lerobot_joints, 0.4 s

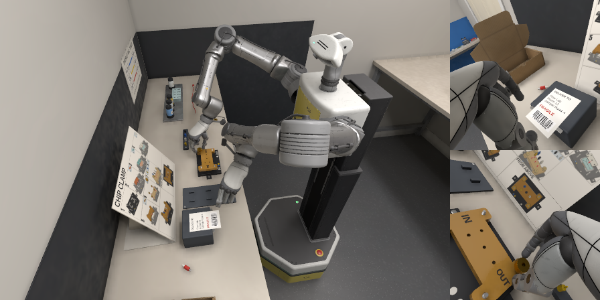R joints 106 56 -116 111 -120 32 -109, 585 -122 55, 0 0 -100, 89 45 0, 17, tips 15 27 134, 16 74 135, 7 47 80, -11 43 71. L joints 118 64 -116 129 -112 89 -23, 524 278 162, 31 2 -95, -40 -90 -15, 34, tips 14 -16 125, 16 -86 127, 7 -47 80, -11 -43 71. Torso joints 728. Base. Camera 571 818 891, -9 -73 -67, -99 14 -2
{"right_j1.pos": 106.4, "right_j2.pos": 56.2, "right_j3.pos": -116.3, "right_j4.pos": 110.9, "right_j5.pos": -119.6, "right_j6.pos": 31.8, "right_j7.pos": -109.4, "right_grip.pos": 16, "right_thumb_x.pos": 14.7, "right_thumb_y.pos": 27.2, "right_thumb_z.pos": 134.3, "right_index_x.pos": 16.2, "right_index_y.pos": 74.4, "right_index_z.pos": 135.4, "right_middle_x.pos": 6.6, "right_middle_y.pos": 46.6, "right_middle_z.pos": 79.9, "right_ring_x.pos": -10.6, "right_ring_y.pos": 43.4, "right_ring_z.pos": 70.9, "left_j1.pos": 118.3, "left_j2.pos": 63.6, "left_j3.pos": -116.4, "left_j4.pos": 128.7, "left_j5.pos": -112.0, "left_j6.pos": 89.4, "left_j7.pos": -23.5, "left_grip.pos": 33, "left_thumb_x.pos": 13.7, "left_thumb_y.pos": -16.2, "left_thumb_z.pos": 125.4, "left_index_x.pos": 16.1, "left_index_y.pos": -85.6, "left_index_z.pos": 126.5, "left_middle_x.pos": 6.6, "left_middle_y.pos": -47.2, "left_middle_z.pos": 80.0, "left_ring_x.pos": -10.6, "left_ring_y.pos": -43.2, "left_ring_z.pos": 70.8, "t1.pos": 728.2, "forward.pos": 0.0, "left.pos": 0.0, "turn_left.pos": 0.0}

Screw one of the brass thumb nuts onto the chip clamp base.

{"right_j1.pos": 106.3, "right_j2.pos": 56.2, "right_j3.pos": -115.8, "right_j4.pos": 111.0, "right_j5.pos": -119.9, "right_j6.pos": 33.1, "right_j7.pos": -108.0, "right_grip.pos": 9, "right_thumb_x.pos": 15.8, "right_thumb_y.pos": 32.6, "right_thumb_z.pos": 134.3, "right_index_x.pos": 16.2, "right_index_y.pos": 69.4, "right_index_z.pos": 135.4, "right_middle_x.pos": 6.2, "right_middle_y.pos": 46.9, "right_middle_z.pos": 79.7, "right_ring_x.pos": -10.6, "right_ring_y.pos": 43.4, "right_ring_z.pos": 70.9, "left_j1.pos": 118.3, "left_j2.pos": 63.6, "left_j3.pos": -116.4, "left_j4.pos": 128.7, "left_j5.pos": -112.0, "left_j6.pos": 89.4, "left_j7.pos": -23.5, "left_grip.pos": 33, "left_thumb_x.pos": 13.4, "left_thumb_y.pos": -15.5, "left_thumb_z.pos": 125.5, "left_index_x.pos": 16.3, "left_index_y.pos": -85.3, "left_index_z.pos": 126.0, "left_middle_x.pos": 6.6, "left_middle_y.pos": -47.2, "left_middle_z.pos": 80.1, "left_ring_x.pos": -10.6, "left_ring_y.pos": -43.2, "left_ring_z.pos": 70.4, "t1.pos": 728.2, "forward.pos": 0.1, "left.pos": 0.1, "turn_left.pos": 0.0}
